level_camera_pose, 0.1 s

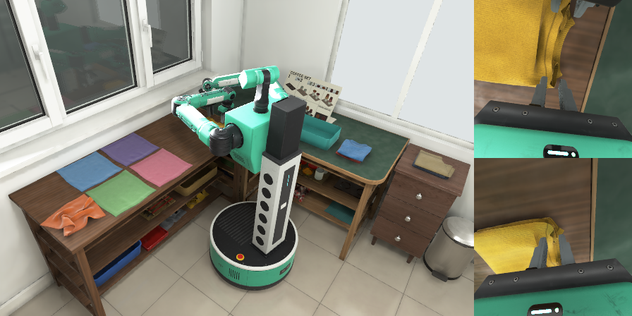R -121 1150 2047, 10 99 -9, 63 1 78, 21. L -29 1152 1974, -12 99 9, 62 0 78, 21. Base. Camera 1963, 3 60 80, 100 -5 0
R470788762510599491563501578021 L493788744488599509562500578021 B500500500

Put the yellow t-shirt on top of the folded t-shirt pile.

R467785759511599492563499578025 L490786740488599510562500578025
